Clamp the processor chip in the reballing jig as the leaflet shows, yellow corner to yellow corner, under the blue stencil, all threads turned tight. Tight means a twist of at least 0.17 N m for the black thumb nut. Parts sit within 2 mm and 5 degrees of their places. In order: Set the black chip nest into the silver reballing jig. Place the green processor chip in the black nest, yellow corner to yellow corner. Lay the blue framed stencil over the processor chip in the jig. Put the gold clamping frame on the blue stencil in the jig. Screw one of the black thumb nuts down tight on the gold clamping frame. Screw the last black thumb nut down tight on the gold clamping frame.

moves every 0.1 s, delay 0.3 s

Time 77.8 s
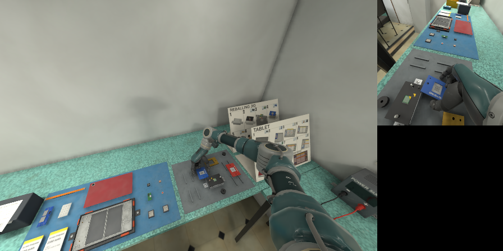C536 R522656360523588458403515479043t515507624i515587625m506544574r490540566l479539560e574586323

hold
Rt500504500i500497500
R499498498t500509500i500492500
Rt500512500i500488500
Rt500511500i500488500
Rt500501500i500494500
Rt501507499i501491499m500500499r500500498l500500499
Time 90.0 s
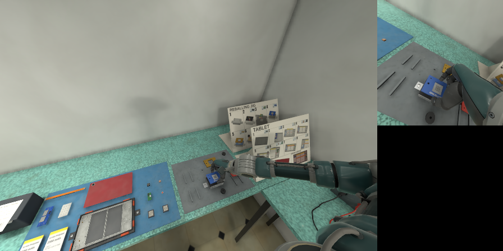C536 R538648349480598492467501595030t515515625i515576625m506545563r490542556l478541551e616563288

R507497501
R509498501
R509498501
R506499500
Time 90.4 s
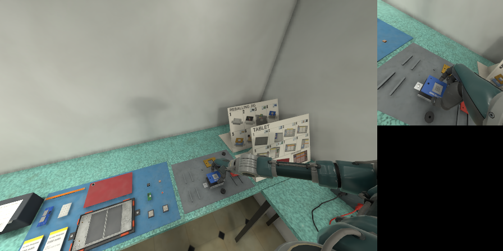C536 R539647349479597492467501595030t515515625i515576625m506545563r490542556l478541551e616562287

hold
hold
hold
hold
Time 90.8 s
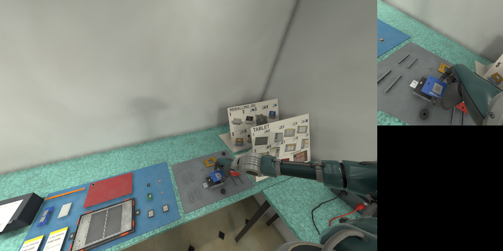C536 R543646350479597492467501595030t515515625i515576625m506545563r490542556l478541551e617560285

R498499498
R496500497
R494500497
R493501497
R493501497
R494501497501501499500
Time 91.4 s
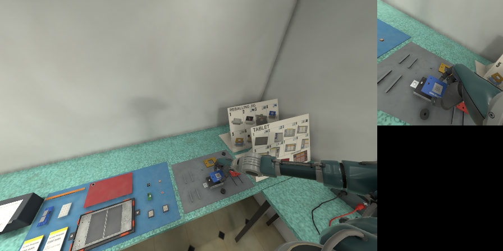C536 R542646350479597492467501595030t515515625i515576625m506545563r490542556l478541551e617560286

R494500497
R494500496
R495501497
R497502498
